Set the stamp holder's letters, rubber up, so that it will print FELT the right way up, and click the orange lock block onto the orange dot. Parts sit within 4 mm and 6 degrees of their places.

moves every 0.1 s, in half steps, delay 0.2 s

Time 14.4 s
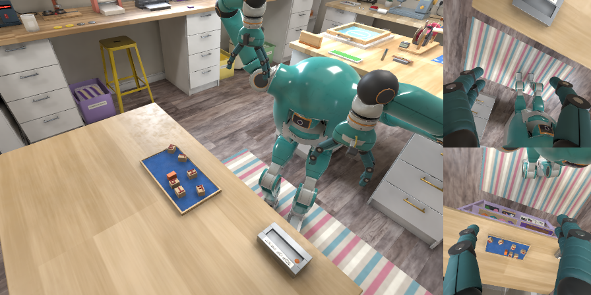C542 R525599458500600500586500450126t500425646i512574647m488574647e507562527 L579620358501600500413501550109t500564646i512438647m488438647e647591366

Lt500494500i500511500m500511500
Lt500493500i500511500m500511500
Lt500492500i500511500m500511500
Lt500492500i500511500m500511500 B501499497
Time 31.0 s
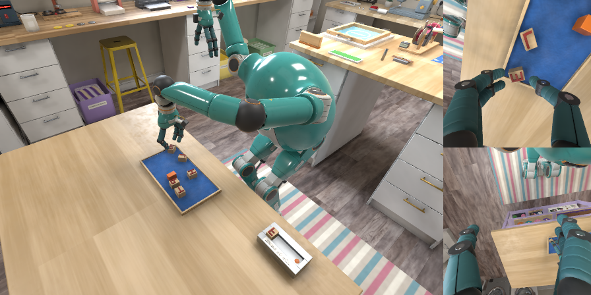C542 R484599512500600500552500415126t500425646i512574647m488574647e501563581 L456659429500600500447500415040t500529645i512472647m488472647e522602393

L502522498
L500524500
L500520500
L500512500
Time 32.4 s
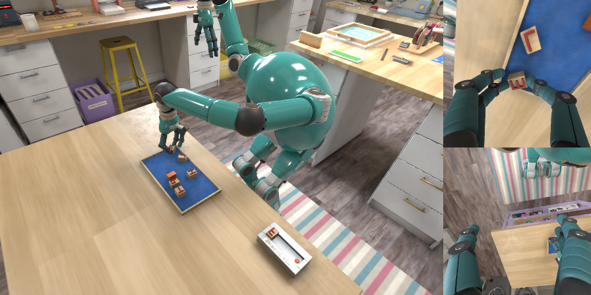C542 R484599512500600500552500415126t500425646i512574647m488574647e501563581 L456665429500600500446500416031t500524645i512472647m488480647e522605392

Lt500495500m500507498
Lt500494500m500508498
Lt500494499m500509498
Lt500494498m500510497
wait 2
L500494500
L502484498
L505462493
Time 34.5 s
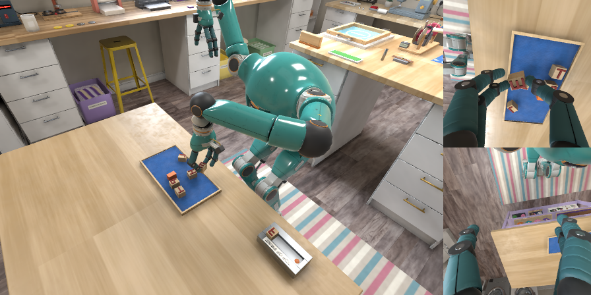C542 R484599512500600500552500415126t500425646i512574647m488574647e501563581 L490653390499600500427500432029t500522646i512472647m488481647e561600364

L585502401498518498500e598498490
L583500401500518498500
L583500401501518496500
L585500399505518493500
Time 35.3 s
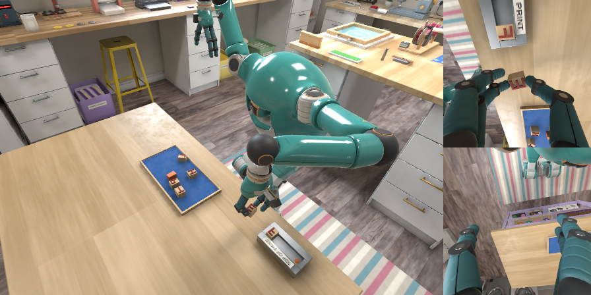C542 R484599512500600500552500415126t500425646i512574647m488574647e501562581 L528654347504600505412506454029t500522646i512472647m488481647e599603360

L546514443508510489500
L526518468505506491500
L510518486501504496500
L501512496500502498500
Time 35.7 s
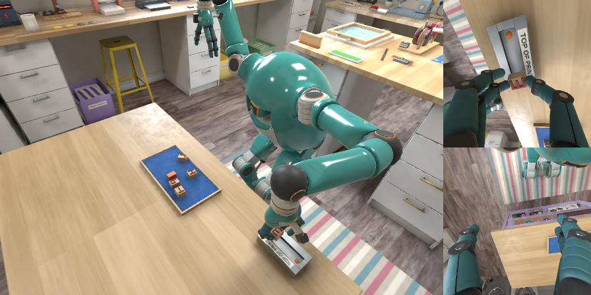C542 R484599512500600500552500415126t500425646i512574647m488574647e501562581 L542655331513598512408517464029t500522646i512472647m488481647e600604360

L498506498
L498502500
hold
L500500500
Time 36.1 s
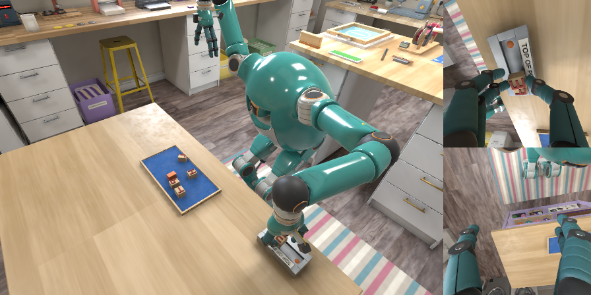C542 R484599512500600500552500415126t500425646i512574647m488574647e501562581 L544658329516598513408519466029t500522646i512472647m488481647e599605360

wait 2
L500502502502502498500
L499502508503506493500
L499504508503506493500
L499508504
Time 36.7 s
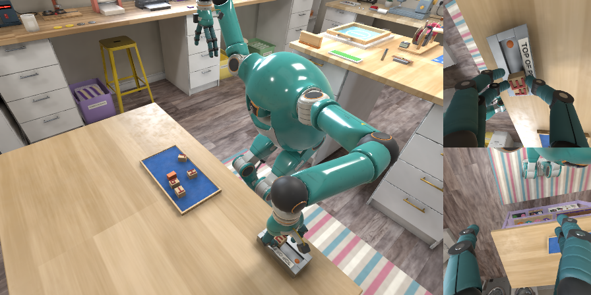C542 R484599512500600500552500415126t500425646i512574647m488574647e501562581 L544658329517598513408521467029t500522646i512472647m488481647e599605360

L498510500500500500500
L498506498498500502500
L500504500493500507500
L505502503486500518500
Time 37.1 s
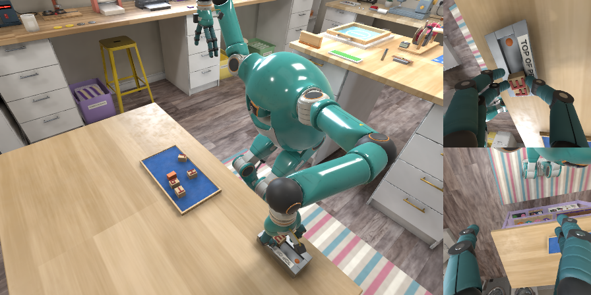C542 R484599512500600500552500415126t500425646i512574647m488574647e501562581 L544659330519597514408523469029t500522646i512472647m488481647e598605360

L507504507483500523500
L505506507484500518500
L501508508492500513500
L501508504497500507500
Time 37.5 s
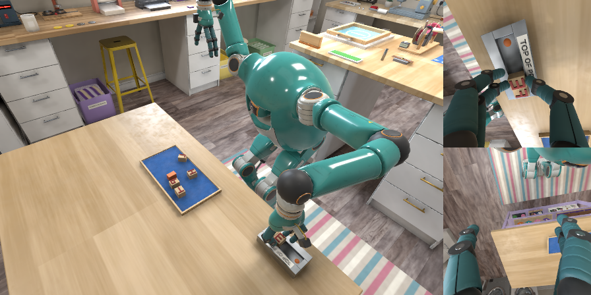C542 R484599512500600500552500415126t500425646i512574647m488574647e501562581 L544661331507600503406508467029t500522646i512472647m488481647e606604362

L500506502
hold
Lt500500499m500502499
Lt500501498m500503498
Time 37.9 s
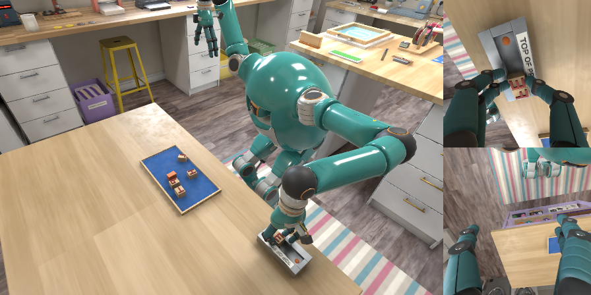C542 R484599512500600500552500415126t500425646i512574647m488574647e501562581 L544662331503600500406503467029t500522646i512472647m488481647e611603363

Lm500504498
L500502500t500499500m500502499
L500502500m500500501
Lt500500501i500498500m500498501
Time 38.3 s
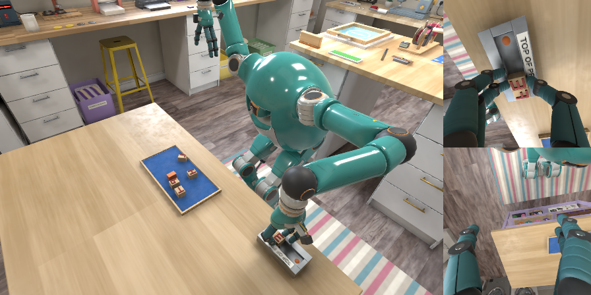C542 R484599512500600500552500415126t500425646i512574647m488574647e501562581 L544662331503600501406503467031t500524645i512472647m488481646e611603363

L500500500t500502501i500497500m500497501
L500498500t500504501i500495500m500496500
L500494500t500505500m500496500
L498484502t500504500i500499500
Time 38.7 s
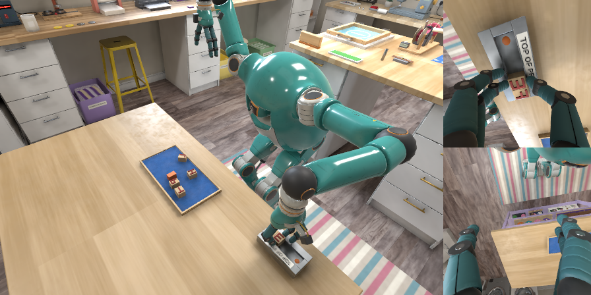C542 R484599512500600500552500415126t500425646i512574647m488574647e501562581 L544662331503600501406503467033t500524646i512470647m488479647e611603363

L495472507500502500500i500503500m500495500
L483470521500506500500i500505500m500496499
L463476540500510500500
L444486561502516500500
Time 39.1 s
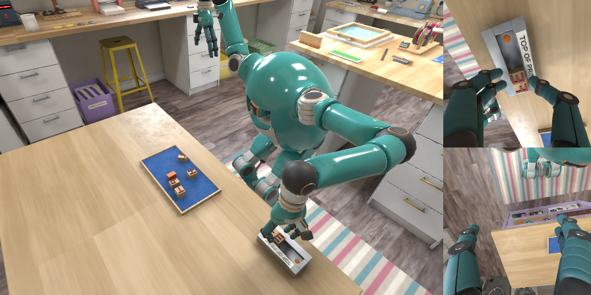C542 R484599512500600500552500415126t500425646i512574647m488574647e501562581 L543658333503600501405503468040t500529646i512469647m488474647e610603363

L428494579502520500500e452494491
L420498590500522500500
L415498595500524502500m500501500
L417502595502526502500
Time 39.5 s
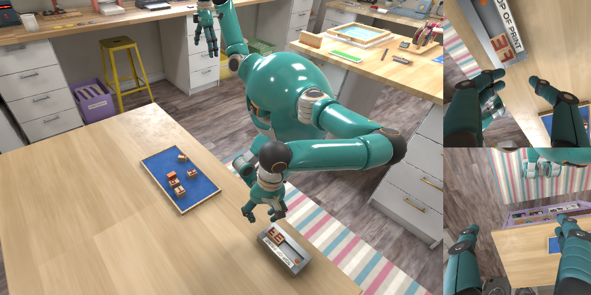C542 R484599512500600500552500415126t500425646i512574647m488574647e501562581 L530655347503600501402503481040t500529646i512472647m488472646e603603361

L416500593502526502500
L414500593500524502500
L415500595500524502500e400494510
L415500595502524502500
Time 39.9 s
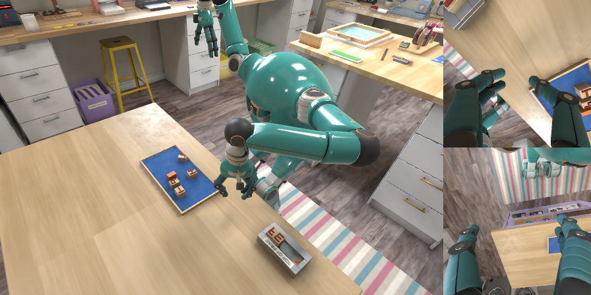C542 R484599512500600500552500415126t500425646i512574647m488574647e501563581 L513655365502600501400502498039t500529646i512473647m488473646e587602359

L414498593502524502500
L417500595500526502500
L417500595500526502500
L414500593500524502500e402498548
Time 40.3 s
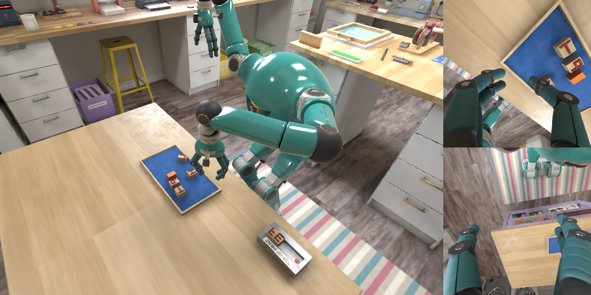C542 R484599512500600500552500415126t500425646i512574647m488574647e501563581 L492655388502600501402502518039t500529646i512473647m488473646e565602362

L418500589500524502500e407498556
L429504581500522502500e417502556
L443512565500516502500e438504547
L462516542500510502500e464508529
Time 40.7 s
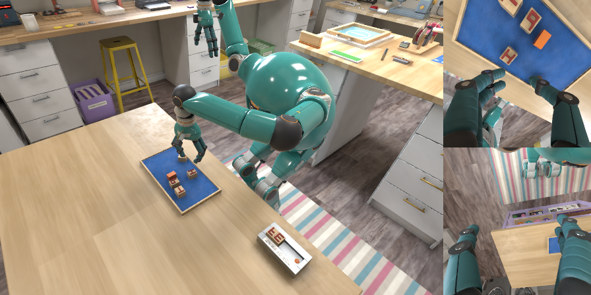C542 R484599512500600500552500415126t500425646i512574647m488574647e501562581 L473655408502600500407501536039t500529646i512473647m488473646e542602373

L481520521500506502500
L493518507
L498510500
hold
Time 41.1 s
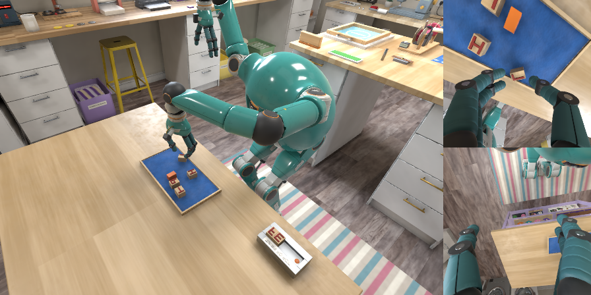C542 R484599512500600500552500415126t500425646i512574647m488574647e501562581 L466659416501600500410501543039t500529646i512473647m488473646e532604380

L502502500
hold
hold
L500500498
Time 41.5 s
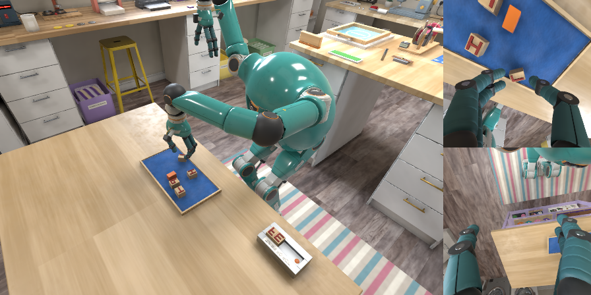C542 R484599512500600500552500415126t500425646i512574647m488574647e501563581 L466660416501600500410500543039t500529646i512473647m488473646e532605380

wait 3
L500508502
L498516502
L498522502
L500524500
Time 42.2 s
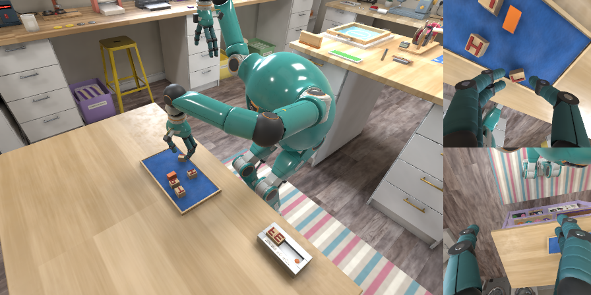C542 R484599512500600500552500415126t500425646i512574647m488574647e501563581 L466660416500600500409500543039t500529646i512473647m488473646e532605380

L500518500
L500512500
hold
hold
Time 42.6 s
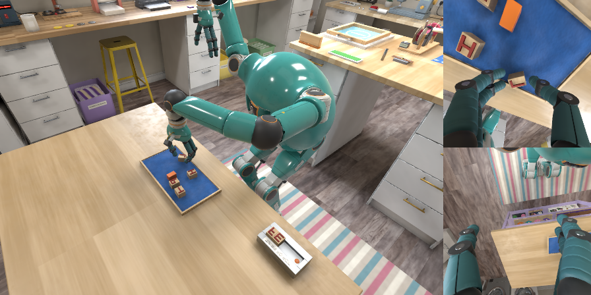C542 R484599512500600500552500415126t500425646i512574647m488574647e501563581 L466665416501600500409500543039t500529646i512473647m488473646e532607379

hold
Lt500494500m500509500
hold
hold
hold
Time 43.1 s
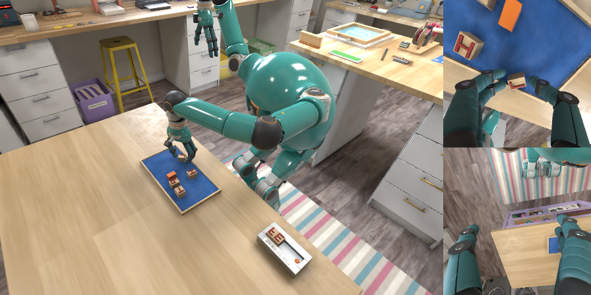C542 R484599512500600500552500415126t500425646i512574647m488574647e501563581 L466665416501600500410500543037t500527646i512473647m488475647e532608379

Lt500497499m500504500
Lt500496499m500506500
Lt500495499m500507499
Lt500495498m500508498
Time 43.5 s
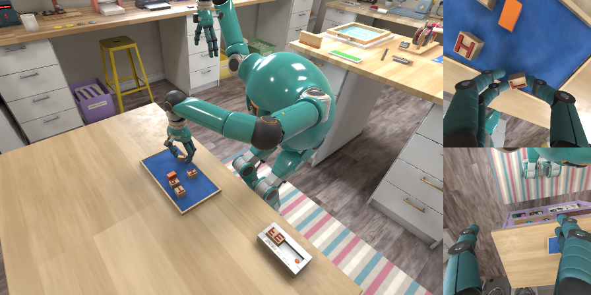C542 R484599512500600500552500415126t500425646i512574647m488574647e501563581 L466665416500600500410500543030t500523646i512473647m488480647e532607379

Lt500494498m500509497
Lm500510496
hold
hold
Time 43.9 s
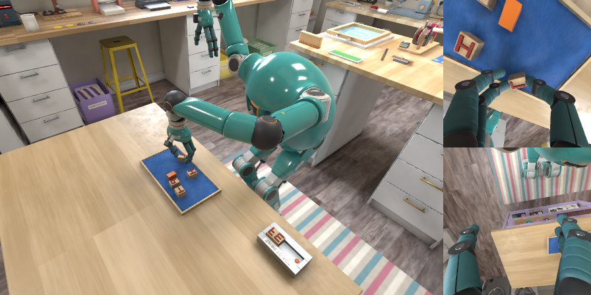C542 R484599512500600500552500415126t500425646i512574647m488574647e501563581 L466665416501600500410500543029t500522645i512473647m488481647e532607379

L500492500
L500482500
L505462493500498502500
L514448484500494500500
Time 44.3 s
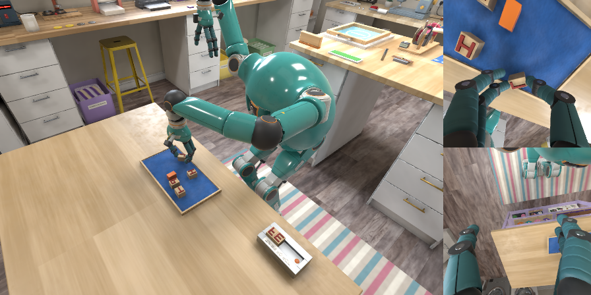C542 R484599512500600500552500415126t500425646i512574647m488574647e501563581 L466664416500600500410500543029t500523645i512473647m488482647e532607379

L535450463500490500500
L554466440500486500500
L571482417500480500500
L582494408500476498500e597494444
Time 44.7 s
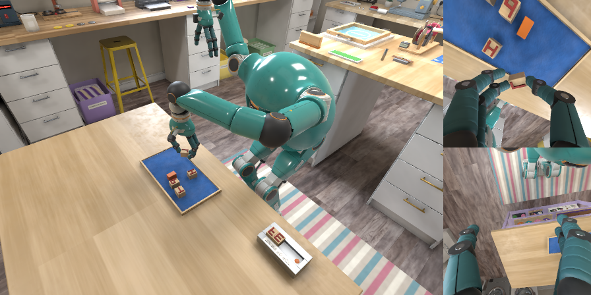C542 R484599512500600500552500415126t500425646i512574647m488574647e501563581 L471655410500600500407500537029t500523645i512473647m488482647e537603377

L587500401500474498500e606496449
L587500401500476500500e609494458
L587500401500476500500
L587500401500474500500
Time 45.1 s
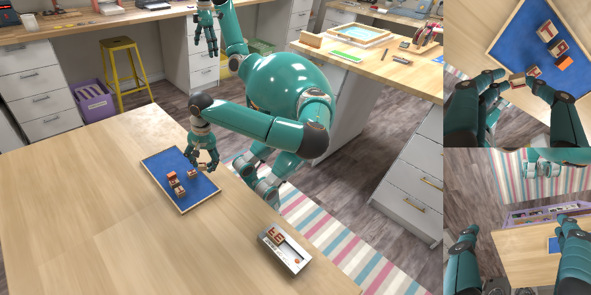C542 R484599512500600500552500415126t500425646i512574647m488574647e501563581 L489653390500600500402500520029t500523645i512473647m488482647e557602365

L589502398500474498500
L587500401500476498500
L587500399500476498500
L585500401501474496500
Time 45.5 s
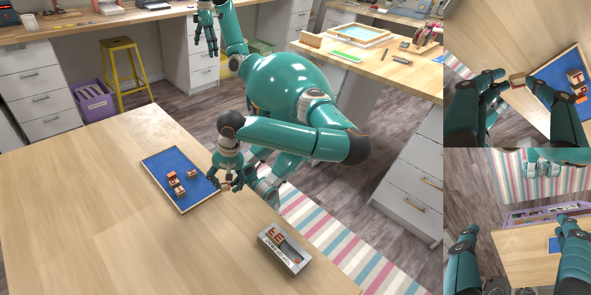C542 R484599512500600500552500415126t500425646i512574647m488574647e501563581 L509653368499600500400499501029t500523645i512473647m488482647e581602360

L587500399505474491500
L585500399507476489500
L583502401506476487500
L579504406508476485500
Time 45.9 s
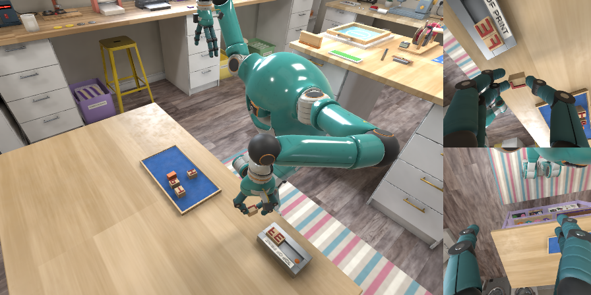C542 R484599512500600500552500415126t500425646i512574647m488574647e501563581 L528653346503600504402504482029t500523645i512473647m488482647e599603360

L566508422508480485500
L550512438506486485500e488502498
L527516464503492490500e488500498
L512516484501496494500e492498499
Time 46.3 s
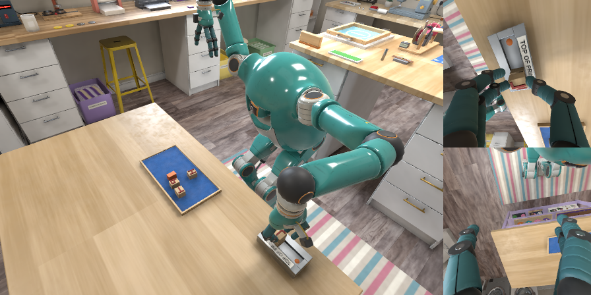C542 R484599512500600500552500415126t500425646i512574647m488574647e501563581 L543654330511599511406514468029t500523645i512473647m488482647e602604361

L503514495e496502499
hold
L500504500
hold
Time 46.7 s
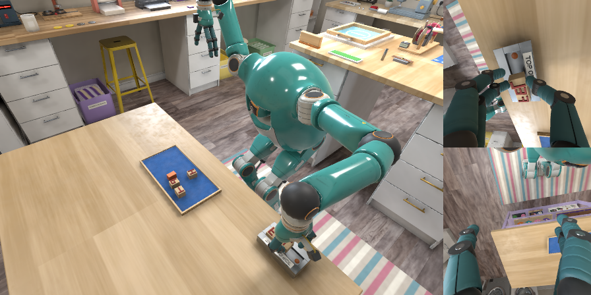C542 R484599512500600500552500415126t500425646i512574647m488574647e501562581 L548657325516598513408520465029t500523645i512473647m488482647e600604360

hold
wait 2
L498500502500504500500
L497502507502508498500
L497506508502508498500
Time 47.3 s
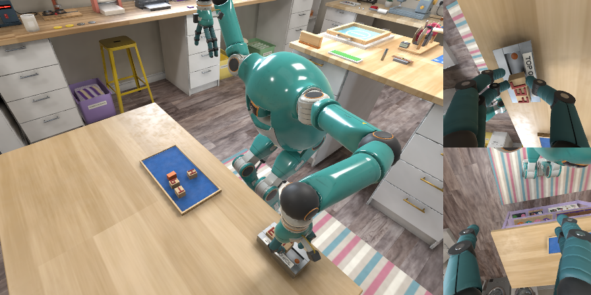C542 R484599512500600500552500415126t500425646i512574647m488574647e501562581 L548658325516598513408520465029t500523645i512473647m488482647e600604360

L497510505502504498500
L498508500500500500500
L498506498498500502500
L502504500495500507500
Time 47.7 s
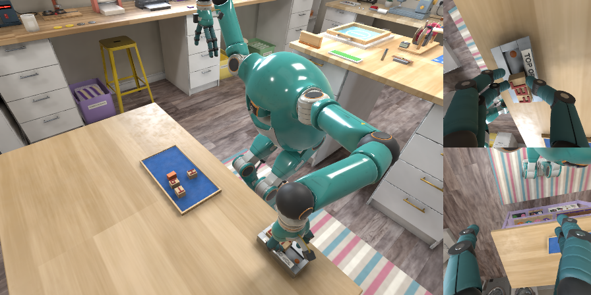C542 R484599512500600500552500415126t500425646i512574647m488574647e501562581 L547659326518597513407521470029t500523645i512473647m488482647e599605360

L505502503488500516500
L505504505483500523500
L505506507485500520500
L503508508490500514500
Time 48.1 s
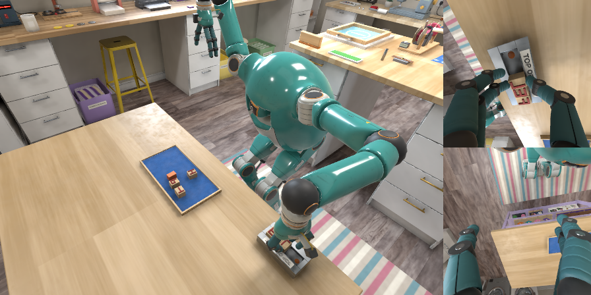C542 R484599512500600500552500415126t500425646i512574647m488574647e501562581 L547660326510599507406512469029t500523645i512473647m488481647e604604361

L501508504
L500506502
hold
hold
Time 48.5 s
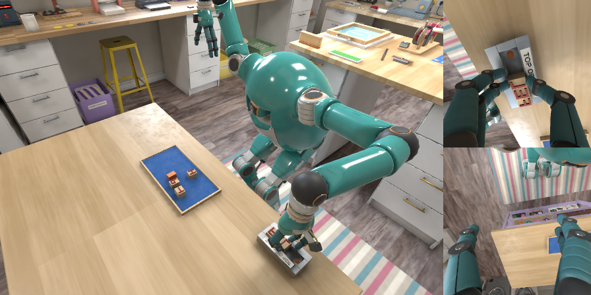C542 R484599512500600500552500415126t500425646i512574647m488574647e501562581 L547662327502600500405502468029t500523645i512473647m488481647e612603364

hold
L500502500t500499500m500501500
Lt500499500m500501500
Lt500501500i500498500m500499500
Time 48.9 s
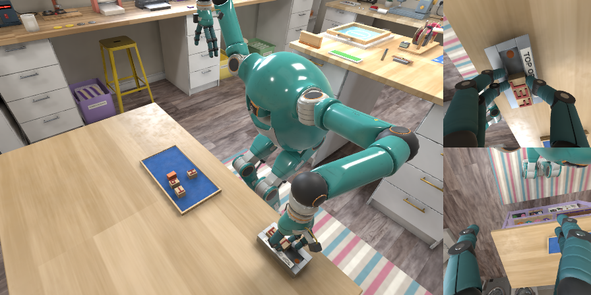C542 R484599512500600500552500415126t500425646i512574647m488574647e501562581 L547662327502600500405502468029t500523645i512473647m488481647e612603364

L500500500t500503500i500497500m500498500
L500494500i500499500m500498500
L498488500i500502500
L495476505i500504500m500495500
L485468510
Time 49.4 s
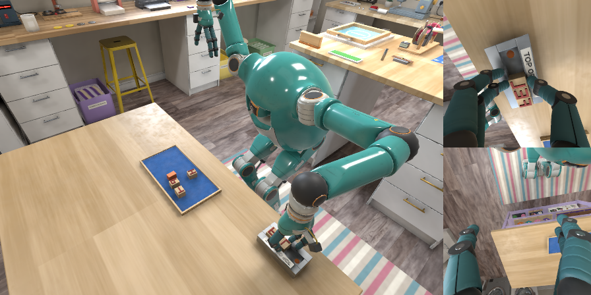C542 R484599512500600500552500415126t500425646i512574647m488574647e501562581 L548661327502600500405502468034t500526646i512471647m488479647e612603364

L461472524
L437482539
L413490555500502500500
L396496565500502502500
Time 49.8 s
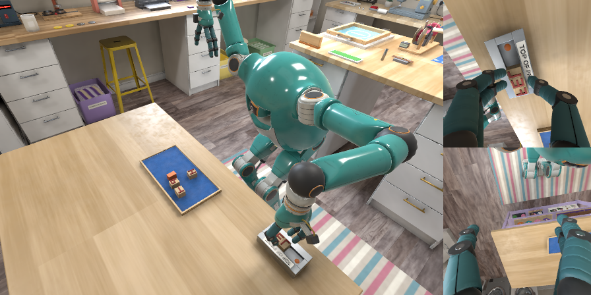C542 R484599512500600500552500415126t500425646i512574647m488574647e501562581 L543656330502600500405502468035t500526646i512474647m488475647e610603363

L391500570500502502500e415500488
L389500570e406496493
L391498568500502500500e405498499
L391500568e398498506
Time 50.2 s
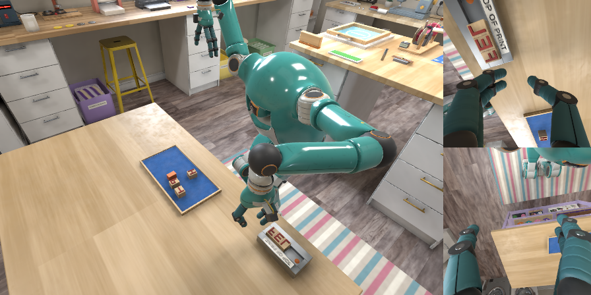C542 R484599512500600500552500415126t500425646i512574647m488574647e501562581 L522655343501600500405501470035t500526646i512475647m488474647e594603360

L389500568500502502500
L389500570
L391502570500502502500
L396502565500504502500
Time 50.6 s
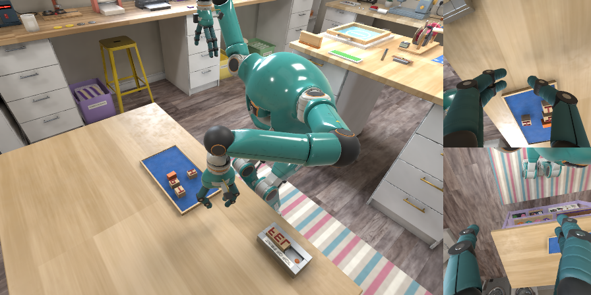C542 R484599512500600500552500415126t500425646i512574647m488574647e501563581 L500654356501600500404501471035t500526646i512475647m488474647e572603361

L411508555
L435514542
L461518526
L483520510
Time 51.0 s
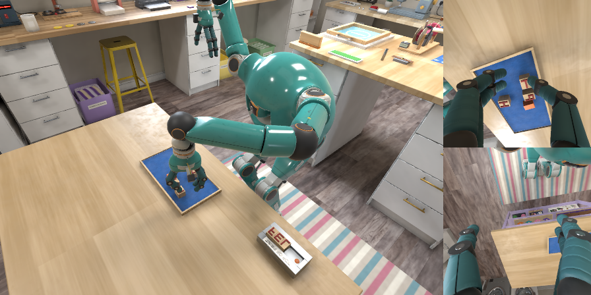C542 R484599512500600500552500415126t500425646i512574647m488574647e501563581 L475655372501600500404501473035t500526646i512475647m488474647e550605368

L494516503
L498508500
hold
L500502500
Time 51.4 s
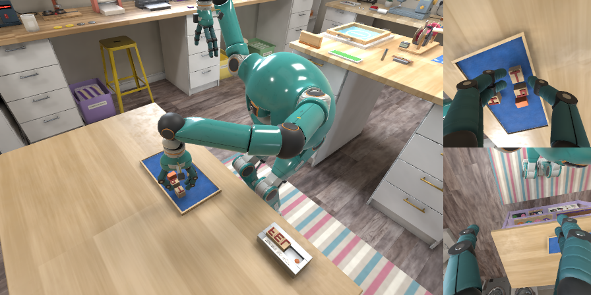C542 R484599512500600500552500415126t500425646i512574647m488574647e501563581 L469659375500600500404500473035t500526646i512475647m488474647e544606370

hold
hold
hold
L502508500
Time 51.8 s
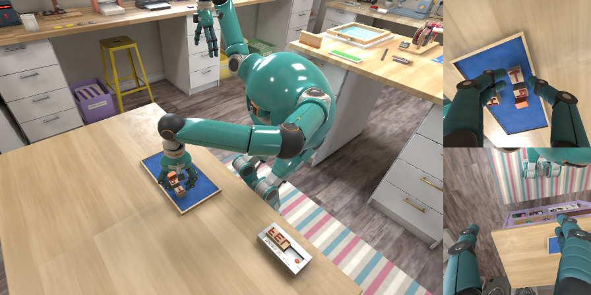C542 R484599512500600500552500415126t500425646i512574647m488574647e501563581 L469660375500600500404500473035t500526646i512475647m488474647e544607370

L504516499
L504522499
L500524500
L500520500
L500512500500502500500
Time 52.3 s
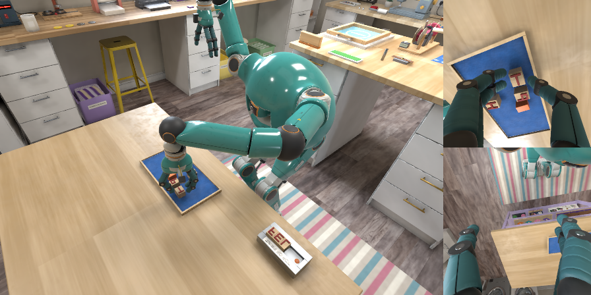C542 R484599512500600500552500415126t500425646i512574647m488574647e501563581 L470663375500600500404500473035t500526646i512475647m488474647e545608369

L500506500
L500502500
hold
hold
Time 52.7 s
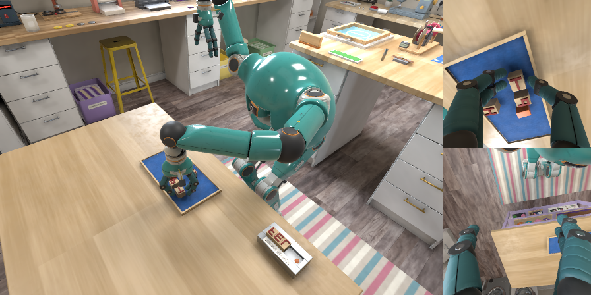C542 R484599512500600500552500415126t500425646i512574647m488574647e501563581 L470666375500600500404500474035t500526646i512475647m488474647e545609369

Lt500494500i500499500m500509500
hold
Lm500508499
hold
Lm500504499
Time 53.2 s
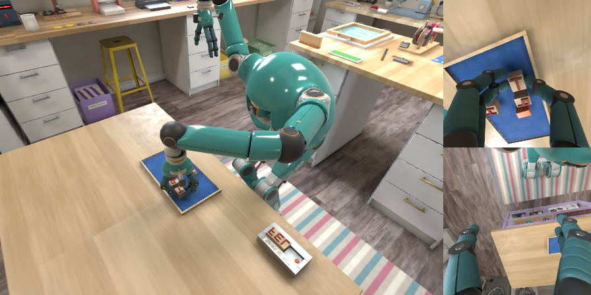C542 R484599512500600500552500415126t500425646i512574647m488574647e501563581 L470666375500600500404500474028t500522646i512474647m488480647e545609369

Lt500498499m500505499
Lm500507498
Lt500497498m500507498
Lt500496498m500507497
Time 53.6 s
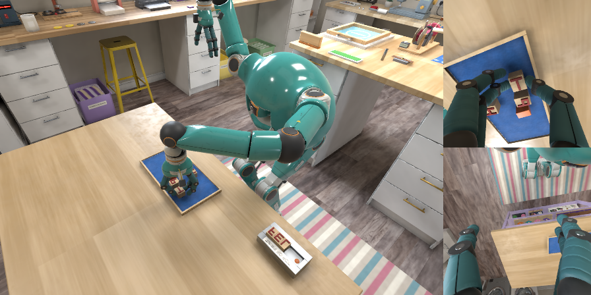C542 R484599512500600500552500415126t500425646i512574647m488574647e501563581 L470666375500600500404500474026t500522646i512474647m488483647e545609369

Lt500495498
hold
hold
L502498498
